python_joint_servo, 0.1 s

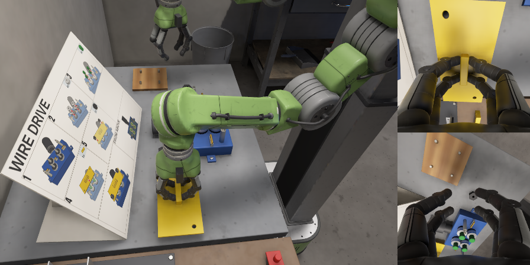R joints -8 -30 86 54 126 141 -71, 453 -143 141, 0 0 -100, -91 -41 0, 38, tips 19 -27 146, 18 27 146, -18 28 147, -18 -27 147. L joints 14 -5 33 80 128 137 114, 468 295 42, 0 0 -100, -100 0 0, 7, tips 19 13 145, 18 -10 146, -18 -11 146, -18 12 146. Torso joints 810. Base. Camera 498 650 635, -13 -66 -74, -99 13 6
right.servo_j([-0.142, -0.525, 1.497, 0.936, 2.195, 2.454, -1.233])
right.gripper.move(0.038)
right.move_thumb(0.019, -0.027, 0.146)
right.move_index(0.018, 0.027, 0.146)
right.move_middle(-0.018, 0.028, 0.147)
right.move_ring(-0.018, -0.027, 0.147)
left.servo_j([0.245, -0.090, 0.577, 1.388, 2.238, 2.386, 1.994])
left.gripper.move(0.007)
left.move_thumb(0.019, 0.013, 0.145)
left.move_index(0.018, -0.010, 0.146)
left.move_middle(-0.018, -0.011, 0.146)
left.move_ring(-0.018, 0.012, 0.146)
torso.move(0.810)
base.move(0.000, 0.000, 0.000)

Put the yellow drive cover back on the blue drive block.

right.servo_j([-0.141, -0.526, 1.497, 0.938, 2.195, 2.454, -1.233])
right.gripper.move(0.039)
right.move_index(0.018, 0.028, 0.146)
right.move_ring(-0.018, -0.028, 0.146)
left.servo_j([0.236, -0.147, 0.756, 1.370, 2.067, 2.607, 1.832])
left.gripper.move(0.000)
left.move_thumb(0.019, -0.017, 0.127)
left.move_index(0.018, 0.032, 0.115)
left.move_middle(-0.018, 0.031, 0.116)
left.move_ring(-0.018, -0.030, 0.116)
